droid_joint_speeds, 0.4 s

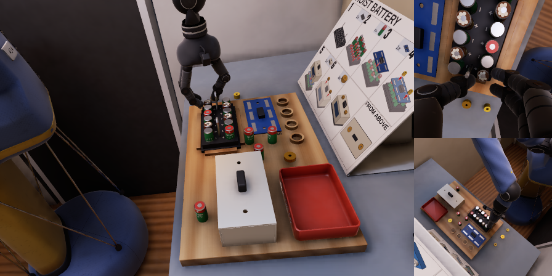R joints -31 128 25 128 -61 18 -11, 577 -410 90, 0 0 -100, -95 30 0, 25, tips 0 -24 176, 15 23 179, -15 23 178. Torso joints 539. Base. Camera 287 -1038 515, 30 71 -64, 86 -50 -15

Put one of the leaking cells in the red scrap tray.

[-0.03, 0.00, -0.01, 0.00, 0.02, -0.03, 0.00, 0.84, 0.000, 0.000, 0.000, 0.000, 0.000, 0.000, 0.000, 0.000, 0.000, 0.000, 0.000, 0.000, 0.000]
